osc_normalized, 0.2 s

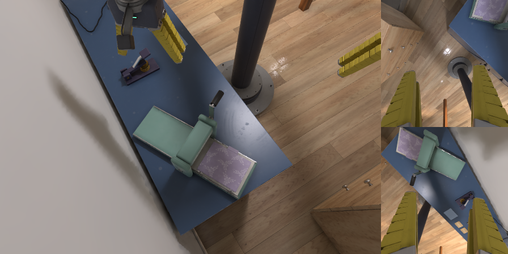R 480 -531 384, 2 -1 -100, -45 -89 0, 109. L 672 -57 359, 0 0 -100, -48 -88 0, 110. Camera 869 -500 816, -38 2 -93, 24 97 -7

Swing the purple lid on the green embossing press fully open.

[0.123, 0.120, -0.111, -0.032, -0.063, 0.151, -0.49, 0.000, 0.000, 0.000, 0.000, 0.000, 0.000, -1.00]
